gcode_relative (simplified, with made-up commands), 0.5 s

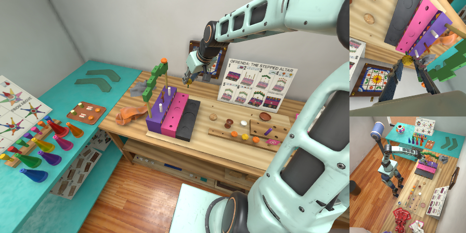R 546 259 335, 34 32 -88, -70 71 -1, 34. Base. Camera -9 158 751, 59 19 -79, 30 -95 0

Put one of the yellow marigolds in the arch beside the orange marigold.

G91 G1 X28.5 Y95.5 Z62.3 A0.4 B-0.2 C-6.6 S30.5
